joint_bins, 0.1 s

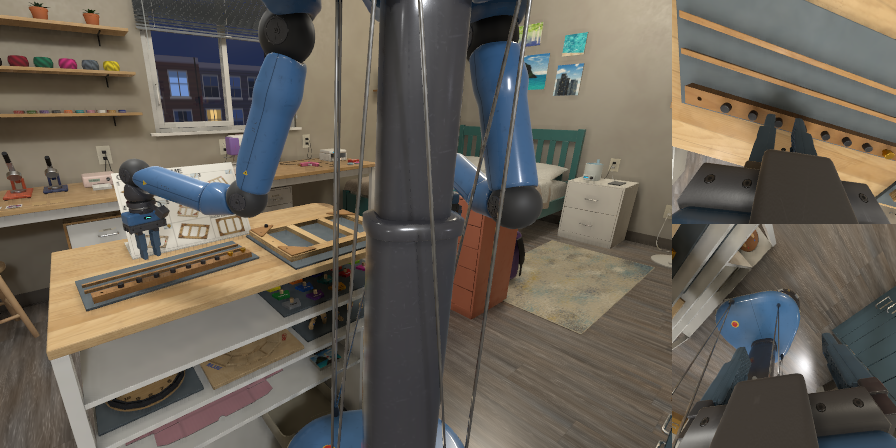R joints -4 -32 138 0 -107 4, 235 -205 115, 0 0 -100, 0 -100 0, 94. L joints 68 14 91 0 -105 -26, 243 622 90, 0 0 -100, 68 -74 0, 23. Torso joints 747. Base. Camera -722 209 472, 94 -11 -31, -11 -99 -1

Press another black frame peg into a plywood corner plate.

128 128 128 128 128 128 254 139 134 120 128 130 117 63 128 128 128 128
